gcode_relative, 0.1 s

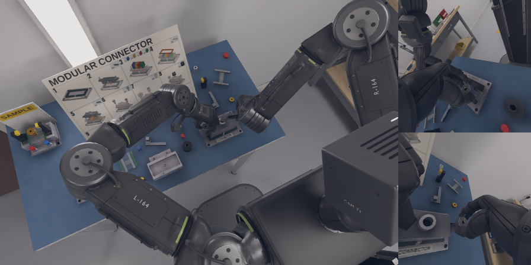R 404 -71 942, 0 0 -100, 84 -54 0, 22, tips 13 21 105, 20 55 106, 5 57 105, -8 36 47, -18 35 43. L 406 62 942, 0 1 -100, 48 88 1, 22, tips 15 -22 104, 21 -56 105, 4 -56 105, -8 -36 47, -18 -35 43. Base. Camera 151 245 1711, 30 -19 -94, -44 -90 4

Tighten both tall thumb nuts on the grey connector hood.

T1 G91 G1 X-0.5 Y0.5 Z0.2 A0.0 B0.0 C10.2 S26.2
T1 M100 (thumb) -0.2 -2.7 -0.7
T1 M100 (index) -0.1 1.7 0.0
T1 M100 (middle) 0.0 1.1 0.0
T1 M100 (ring) 0.0 0.2 0.9
T2 G91 G1 X0.6 Y0.3 Z-0.2 A-0.1 B-0.2 C9.9 S25.8
T2 M100 (thumb) -0.3 1.1 0.0
T2 M100 (index) -0.1 -0.9 -0.1
T2 M100 (middle) 0.0 -1.1 0.0
